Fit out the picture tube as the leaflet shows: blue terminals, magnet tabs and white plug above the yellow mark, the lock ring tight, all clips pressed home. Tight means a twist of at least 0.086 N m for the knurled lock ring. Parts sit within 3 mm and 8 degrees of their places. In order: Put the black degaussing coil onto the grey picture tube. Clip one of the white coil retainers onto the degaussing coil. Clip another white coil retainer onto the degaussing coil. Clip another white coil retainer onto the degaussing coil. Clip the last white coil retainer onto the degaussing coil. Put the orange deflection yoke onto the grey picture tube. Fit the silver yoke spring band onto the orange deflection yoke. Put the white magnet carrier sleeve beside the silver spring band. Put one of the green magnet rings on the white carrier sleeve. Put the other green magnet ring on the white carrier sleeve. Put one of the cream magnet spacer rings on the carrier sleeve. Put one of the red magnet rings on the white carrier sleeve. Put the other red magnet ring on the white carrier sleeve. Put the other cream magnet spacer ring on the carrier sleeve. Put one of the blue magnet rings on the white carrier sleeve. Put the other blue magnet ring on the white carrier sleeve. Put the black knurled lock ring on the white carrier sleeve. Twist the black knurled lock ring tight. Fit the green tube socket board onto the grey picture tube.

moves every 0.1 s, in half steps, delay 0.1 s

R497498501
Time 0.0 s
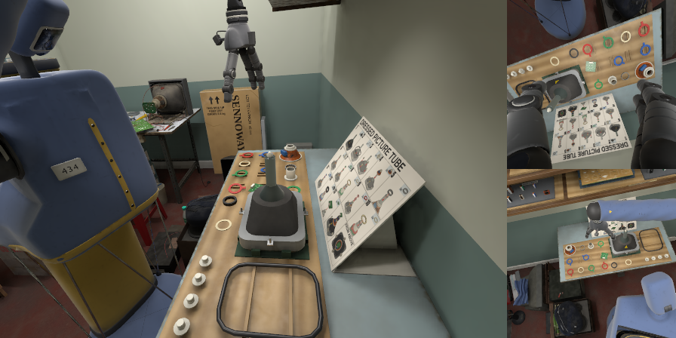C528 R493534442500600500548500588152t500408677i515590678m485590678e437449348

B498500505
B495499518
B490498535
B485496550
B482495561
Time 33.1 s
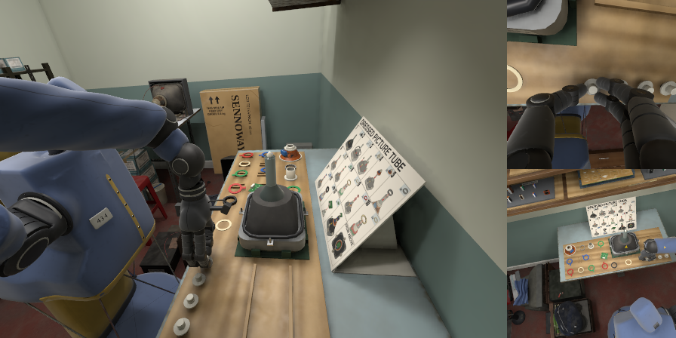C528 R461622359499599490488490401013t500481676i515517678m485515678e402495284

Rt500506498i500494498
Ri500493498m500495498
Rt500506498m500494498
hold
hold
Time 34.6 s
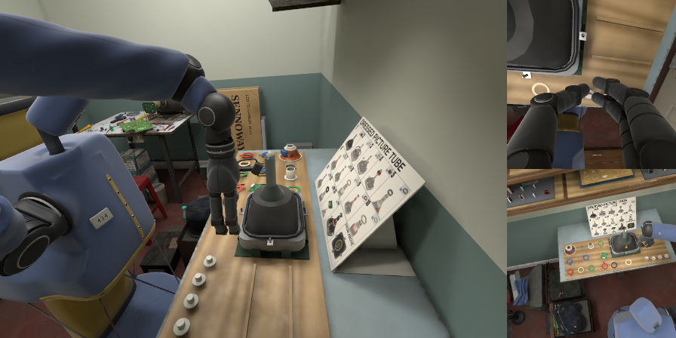C528 R482597358499599490494490401002t500486676i515510678m485511678e399486296

Rt500505500
Rt500505500m500498500
R495500502t500501500i500501500m500501500
R481510503t500495500i500506500m500505500
R465524505t500489500i500511500m500511500
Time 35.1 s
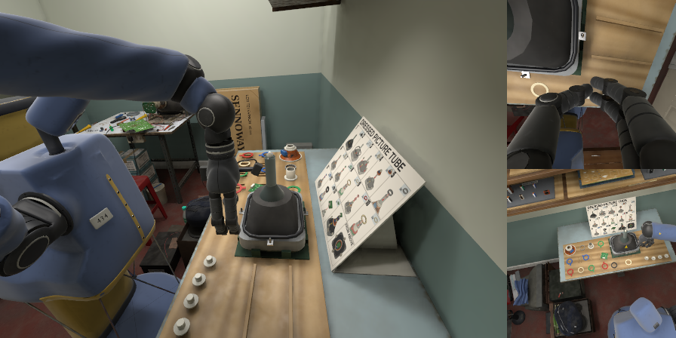C528 R481598358499599489494489401000t500491676i515508678m485508678e399486296

R446540506t500487500i500513500m500513500
R433550505
R432552507e494520463
R448548507e498518473
R470536505e506516481
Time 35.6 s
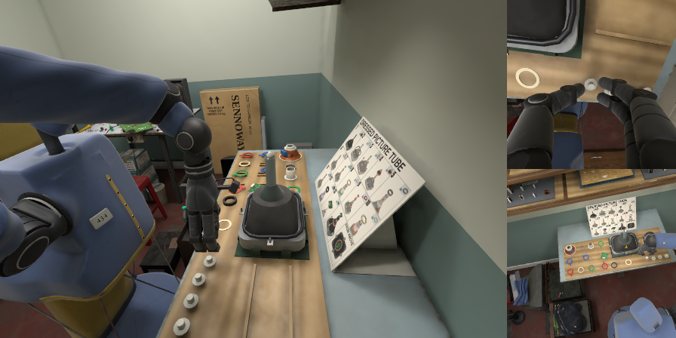C528 R466610359500599489494489401022t500477676i515521678m485521678e398490288

R488524504e510514487
R495510502
hold
hold
hold
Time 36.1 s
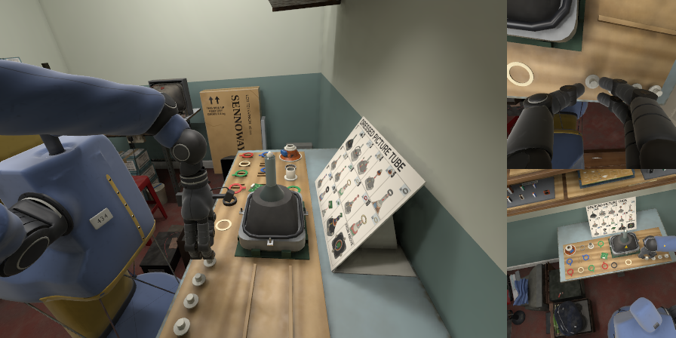C528 R464614359499599489494489401022t500477676i515522678m485522678e399492286

hold
R497508501
R496520498
R496528498
R498526499
R498520499
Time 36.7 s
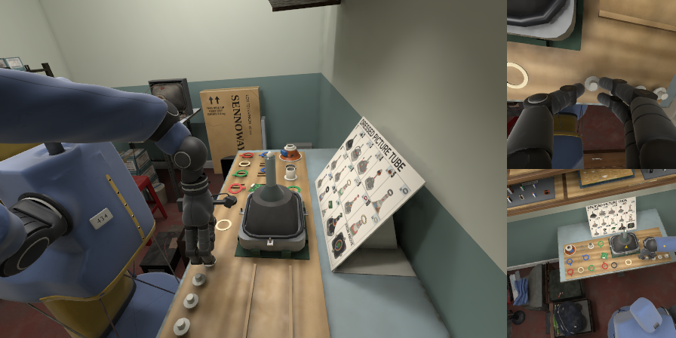C528 R463619359499599489494489401023t500477676i515522678m485522678e401494285

R498514499
hold
hold
hold
Rt500505500i500496500m500495500
hold
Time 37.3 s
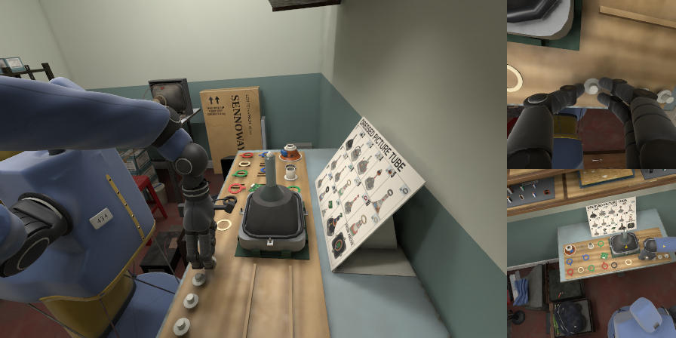C528 R463622358499599489494489401023t500477676i515522678m485522678e403495284

Rt500505500i500496500
Rt500505500i500496500m500495500
Rt500499500i500501500m500495500
Rt500499500m500495500
Rt500503499i500497499m500499499
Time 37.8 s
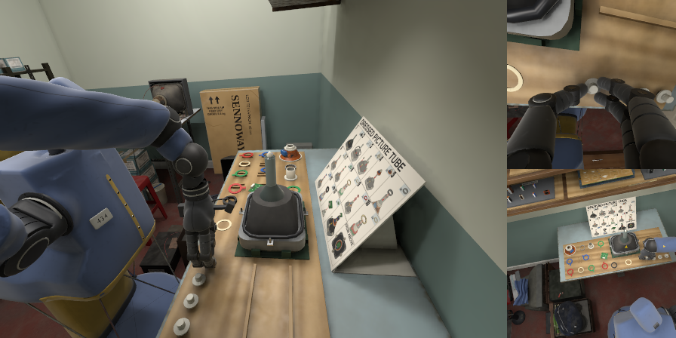C528 R463622358499599489494489401012t500482677i515519678m485515678e403495284

Rt500507498i500495499m500497498
Rt500506498m500498498
hold
Rt500505498i500495498m500497499
Rt500506498i500494498m500496499
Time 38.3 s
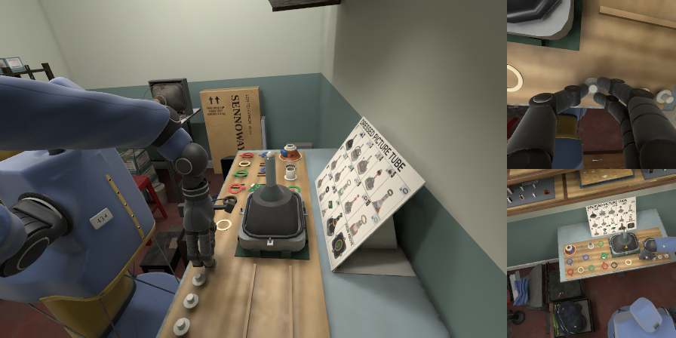C528 R463622358499599489494489401010t500484676i515518678m485514677e403495284

hold
hold
R500480504
R504460506500498500500e481484505
R522440505e477476514
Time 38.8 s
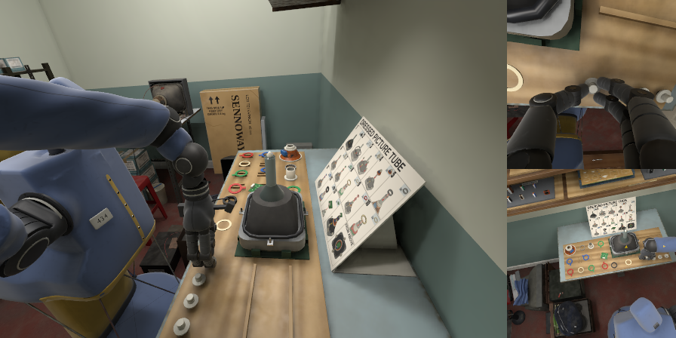C528 R464621359499599489494489401009t500485676i515518678m485514678e402495285

R543426500500496500500e483474521
R559412498500494500500e488472530
R570406498498494499500t500506498m500495498e492470540
R576404499498494499500t500507497i500493497e498470551
R582408501498494499500t500508497i500492497m500494497e508470560
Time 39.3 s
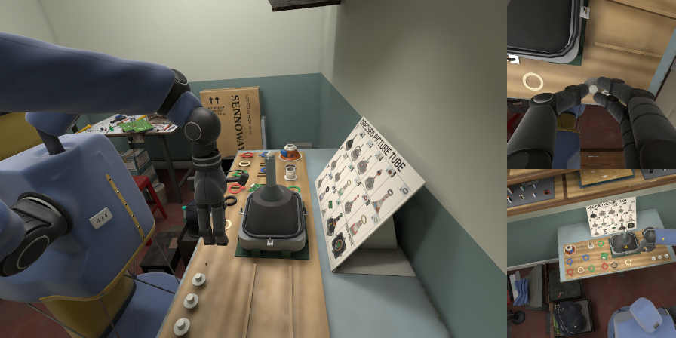C528 R476601358500599490498490401009t500485676i515518678m485514678e397487292

R591420501498494499500e520474567
R599432502498494499500e533482572
R610454502498494499500e549494574
R617472505499494497500e563504578
R616490518499492497500e574512578
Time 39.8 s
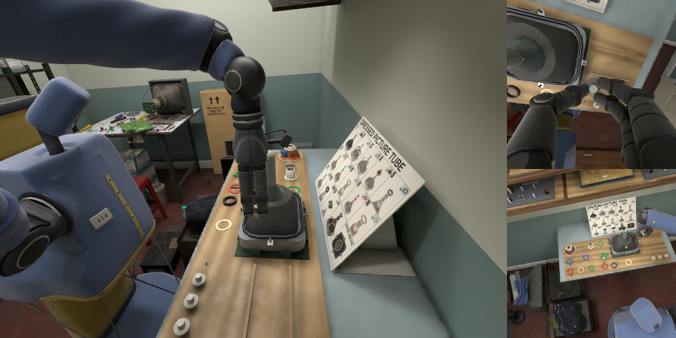C528 R501582357500600490504490401009t500485676i515518678m485514678e404482310

R607502533499492497500e578520580
R585510557499494497500
R562516580499494497500
R538522598499494497500
R521530606499494497500
